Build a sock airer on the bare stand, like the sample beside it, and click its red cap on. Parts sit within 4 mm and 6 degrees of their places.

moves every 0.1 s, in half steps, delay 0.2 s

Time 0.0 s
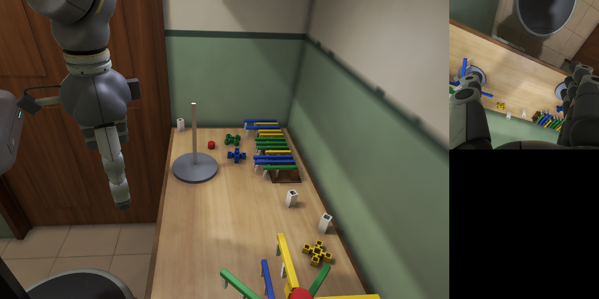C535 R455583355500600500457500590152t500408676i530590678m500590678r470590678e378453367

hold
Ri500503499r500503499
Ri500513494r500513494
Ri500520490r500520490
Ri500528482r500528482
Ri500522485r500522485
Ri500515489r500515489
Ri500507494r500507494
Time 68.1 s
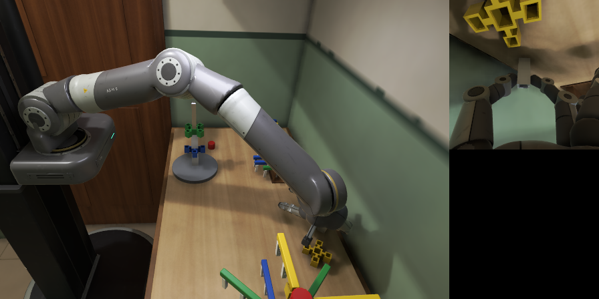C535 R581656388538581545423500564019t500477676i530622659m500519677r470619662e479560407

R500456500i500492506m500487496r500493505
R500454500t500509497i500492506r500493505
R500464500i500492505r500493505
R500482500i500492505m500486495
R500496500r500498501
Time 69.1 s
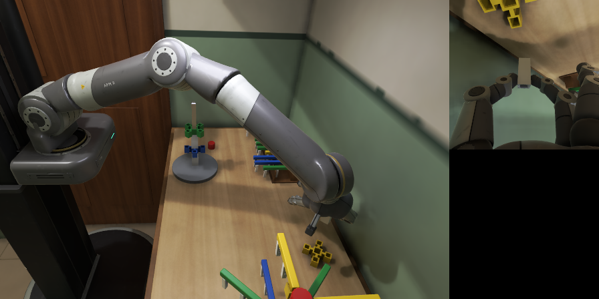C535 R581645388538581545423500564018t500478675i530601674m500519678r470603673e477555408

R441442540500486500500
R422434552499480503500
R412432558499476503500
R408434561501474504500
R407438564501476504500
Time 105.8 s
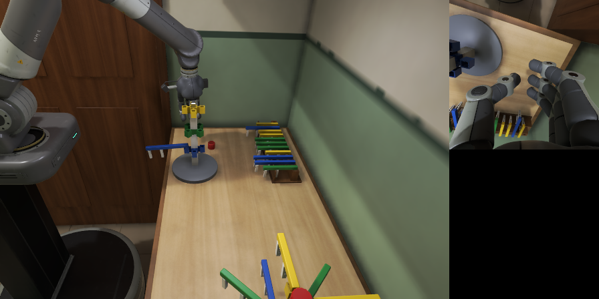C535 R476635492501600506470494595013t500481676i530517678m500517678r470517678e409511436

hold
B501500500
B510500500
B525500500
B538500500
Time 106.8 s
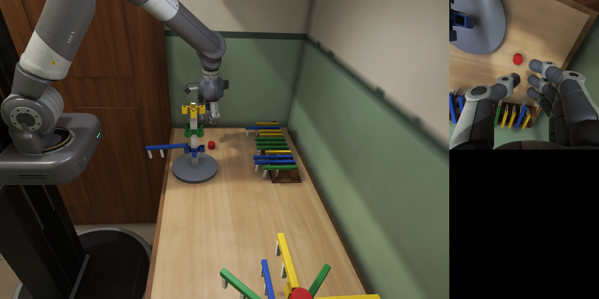C535 R496635493502600507470494595013t500481676i530517678m500517678r470517678e428512437

hold
hold
hold
hold
R515494514500502500500
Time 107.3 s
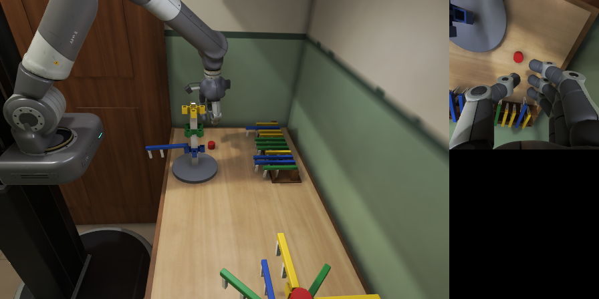C535 R496635493502600507470494595013t500481676i530517678m500517678r470517678e430512437

R537490530500504500500
R568494541500510500500
R596502543501516497500
R612514540501518497500
R615522536501518497500
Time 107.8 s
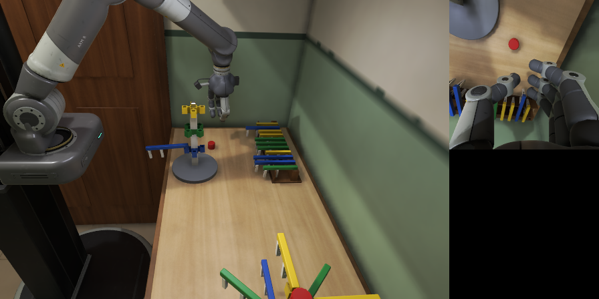C535 R507633500503600507475494597013t500481676i530517678m500517678r470517678e435516440

R612532533501518496500
R602538528501516496500
R571540519501510496500
R539536509501506496500
R514520504
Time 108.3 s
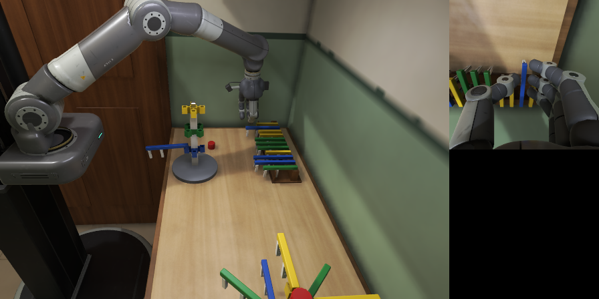C535 R536641509505600506491494599013t500481676i530517678m500517678r470517678e454538452

R504506501
hold
hold
hold
R499504498
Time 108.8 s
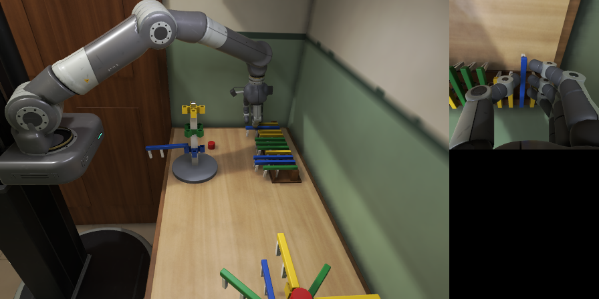C535 R539645510507600506492494600013t500481676i530517678m500517678r470517678e457544454

R499510498
R499512498
R499512498
R499510498
R499510498503498501500
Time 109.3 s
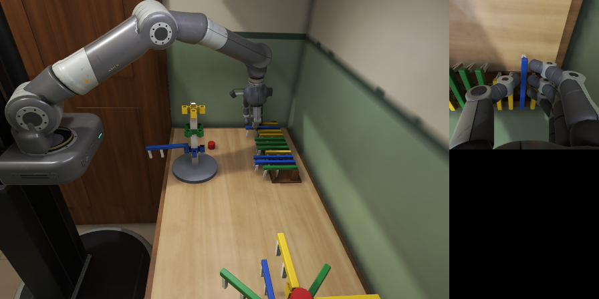C535 R539647509507600506492494600013t500481676i530517678m500517678r470517678e457544454

R501510497503494501500
R501512497500494500500
R499512498
R498510501
R500506500
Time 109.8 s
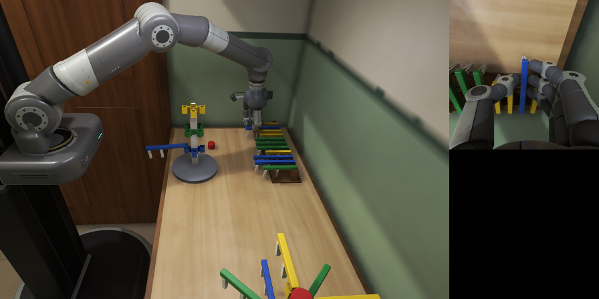C535 R540650509506600507489493599013t500481676i530517678m500517678r470517678e458545453

hold
hold
Rt500505500i500495500m500495500r500495500
hold
Rt500505500i500495500m500494500r500495500
Rt500501499i500499499m500499499r500499499
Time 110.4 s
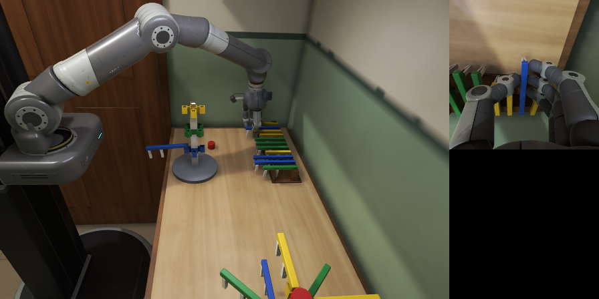C535 R540651509506600507489493599010t500482676i530515678m500515678r470516678e458546453

Rt500506497i500497498m500497498r500497498
Rt500512495i500495497m500494497r500495497
Rt500514494i500493497m500492497r500493497
Rr500493498
R499494498
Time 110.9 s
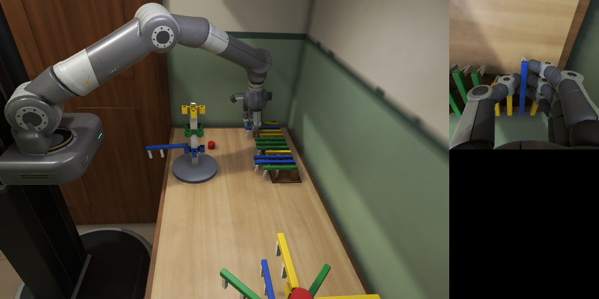C535 R540651509506600507489493599007t500483676i530514678m500514678r470514678e458546453

R499480498
R500464500
R498450501
R498446501
R500450500
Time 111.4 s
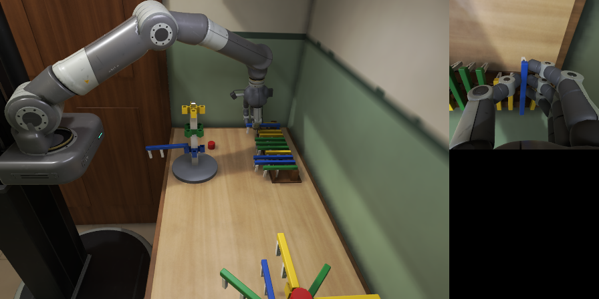C535 R540646509506600507489493599007t500484676i530514678m500514678r470514678e458544453

R500466500
R500484500
hold
hold
R497488490500514500500t500515494i500492498m500491497r500492497
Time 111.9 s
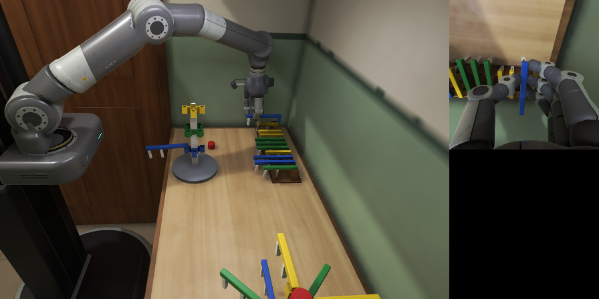C535 R539636509506600507489493599007t500484676i530514678m500514678r470514678e455540452

R493474479500534500500t500521490i500489496m500488495r500489495
R488472468500558500500r500488495
R483480461500580500500t500522489i500489495m500488495
R483486455500592500500
R481488449500594500500
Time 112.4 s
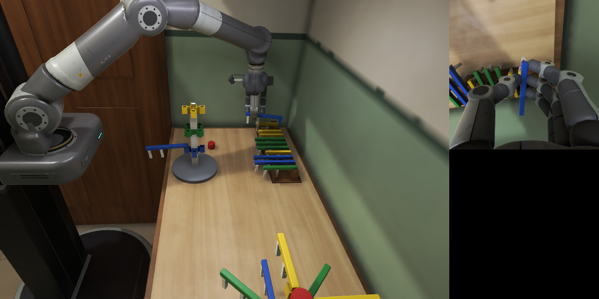C535 R537632504508600505522493597006t500484675i530514678m500514678r470514678e452535452

R479492448500594500500
R478494446500596500500
R478494446500596500500
R478496446500594500500
R478498446498594501500
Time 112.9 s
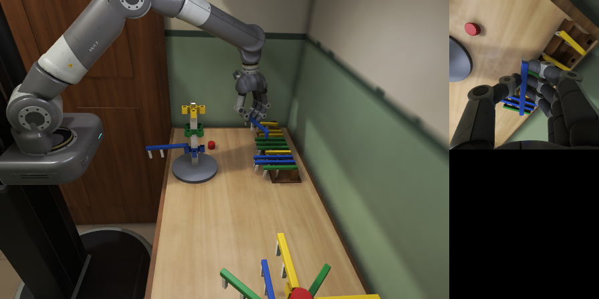C535 R532630489510599497590493542006t500484675i530514678m500514678r470514678e443526453

R478498446498594501500
R478498446498594501500
R476500445500596500500
R475502447500594500500
R475502449498594501500
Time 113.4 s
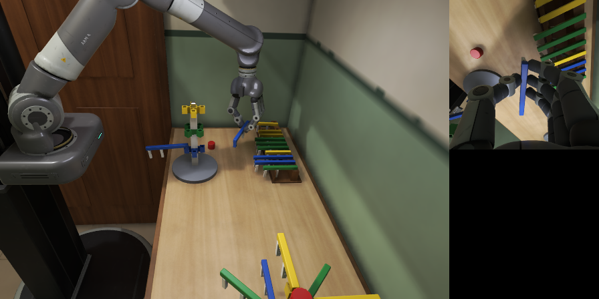C535 R526629474503599490589492455006t500484675i530514678m500514678r470514678e437522454

R473502454498594501500
R472504459498588501500
R470506466498564501500
R471508476500540500500
R482506489500520500500
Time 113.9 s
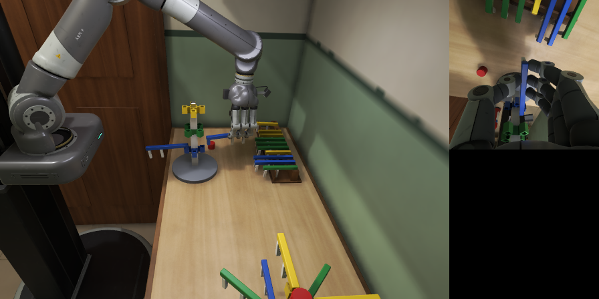C535 R518630461495599490524492403006t500484675i530514678m500514678r470514678e433520455

hold
R500500500
hold
R499500498
R499506498
R499514496
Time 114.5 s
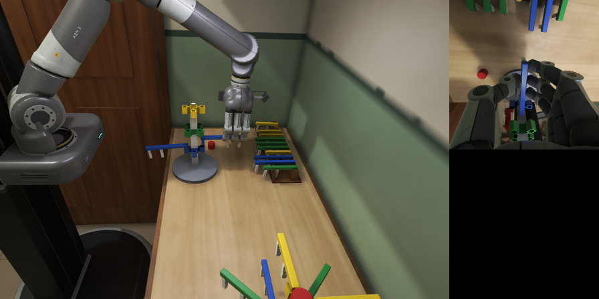C535 R515631459494599491511492401006t500484675i530514678m500514678r470514678e431518455

R499518498
R500520500502500499500
R500522500
R499522498
R500514500
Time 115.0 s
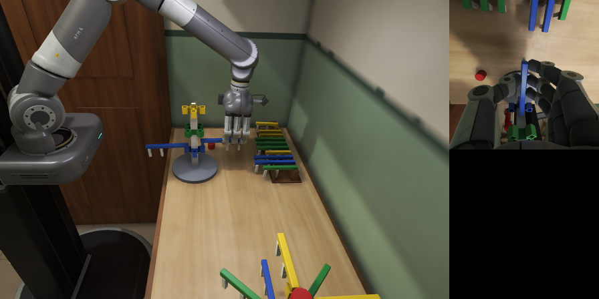C535 R515635459493599491511492401006t500484675i530514678m500514678r470514678e433519455

hold
R500500500
hold
Rt500516493i500491497m500490496r500491497
Rt500506498i500497499m500497499r500497499
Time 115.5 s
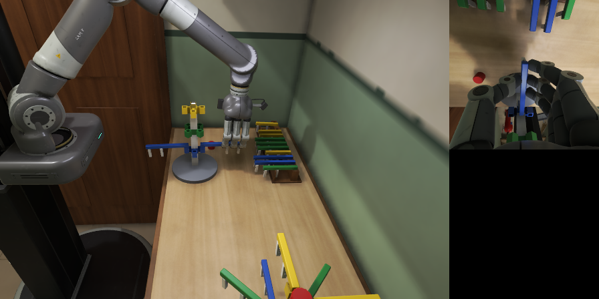C535 R515638459494599492511492401006t500484675i530514678m500514678r470514678e434520456

Rt500499500i500501500m500501500r500501500
Rt500498500i500502500m500502500r500502500
Rt500497500i500503500m500503500r500503500
Rt500497500i500504500m500504500r500504500
Rm500503500
Rm500503500
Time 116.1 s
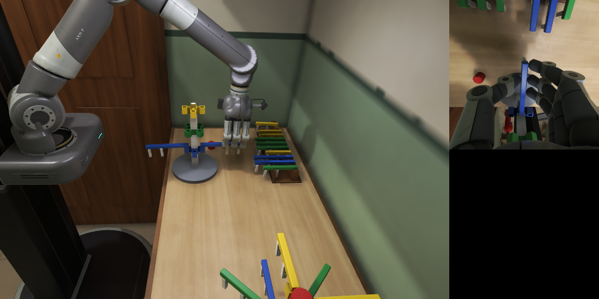C535 R515638459494599492511492401012t500481676i530517678m500516678r470516678e434520456

Rt500498500
Rr500501500
R500496500
R500480500i500501500
R502464499500498500500
R515462501500486500500
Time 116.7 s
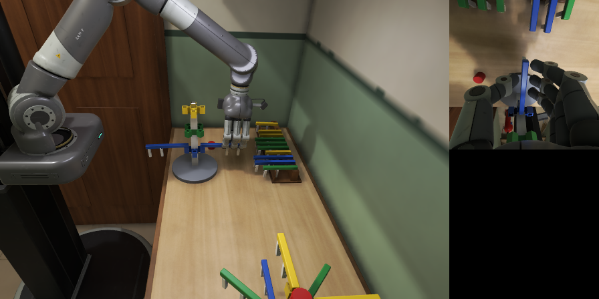C535 R515637459494599492511492401018t500478676i530519678m500520678r470520678e434520456

R532470502500470500500
R539480502501444502500
R539486502501420502500
R538490500500410500500
R536494501500406500500
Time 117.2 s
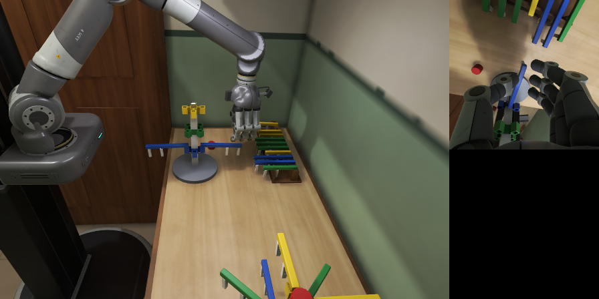C535 R522629459496599490543493410018t500478676i530520678m500520678r470520678e434520453

R534500500500404500500
R533506498502406499500
R532510496502406499500
R530512496500406500500
R526516496500406500500
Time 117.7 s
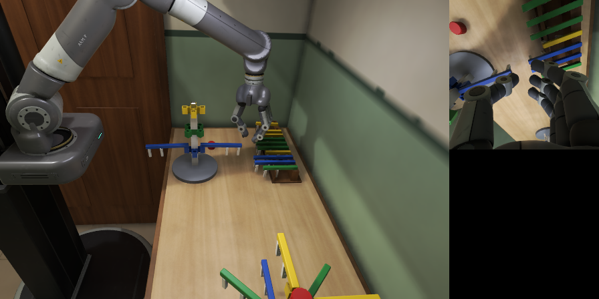C535 R531629459505600491597494477018t500478676i530520678m500520678r470520678e439521447

R524520496502406499500
R523524495502406499500
R522526495500406500500
R520526496500406500500
R517526494500406500500
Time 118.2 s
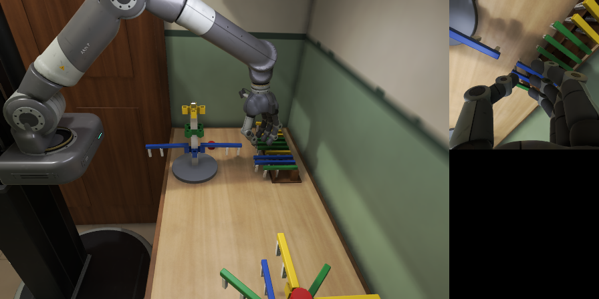C535 R539634458509600498578494562018t500478676i530520678m500520678r470520678e445523438

R515528495500408500500
R513530496500414500500
R510528497500434500500
R506526498502458499500
R502516499501480497500
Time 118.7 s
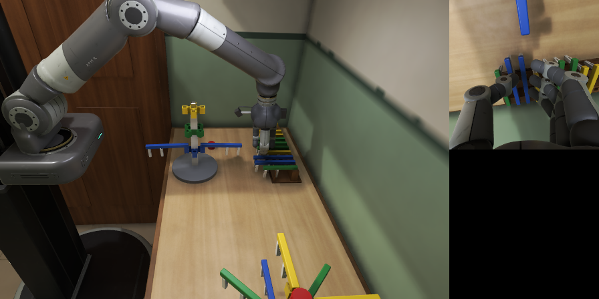C535 R543642457507600505505494600018t500478676i530520678m500520678r470520678e452530428

R500506500499494498500
hold
hold
Rt500503500i500497500m500497500r500497500
R500502500501504502500t500506498i500497499m500497499r500497499
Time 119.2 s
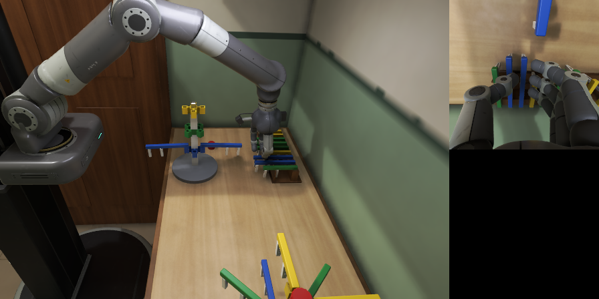C535 R543645457507600506491494599018t500478676i530520678m500520678r470520678e455532425

R499508504501508502500t500502500i500497500m500497500r500498500
R499512504500510500500t500506498i500497499m500496499r500497499
R499510503500508500500t500499501i500499501m500500501r500500501
R500510500
R500512500500498500500m500501500
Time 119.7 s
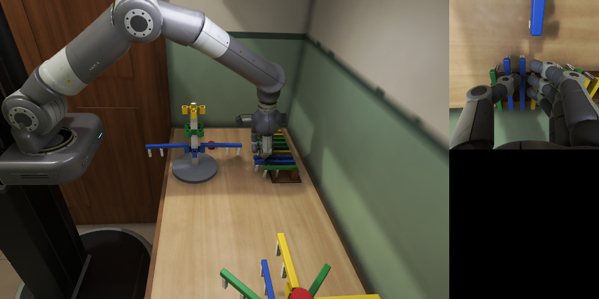C535 R543647458507600506497494600010t500483675i530517678m500516678r470517678e455533426

R500512500500494500500
R499510498500492500500
R499510498500494500500
R499512498
hold
